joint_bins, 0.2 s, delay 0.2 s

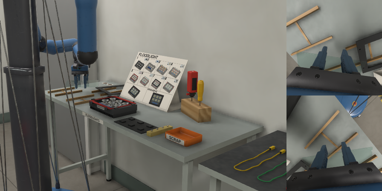R joints -38 -3 99 0 -97 12, 346 -10 89, -1 -1 -100, -43 90 0, 40. L joints -18 17 75 -1 -91 -136, 522 75 94, 2 1 -100, 43 -90 0, 40. Torso joints 816. Base. Camera -1382 -1039 557, 91 34 -26, 35 -94 0

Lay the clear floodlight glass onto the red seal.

129 114 141 128 128 152 108 110 132 122 128 130 120 108 128 128 128 128
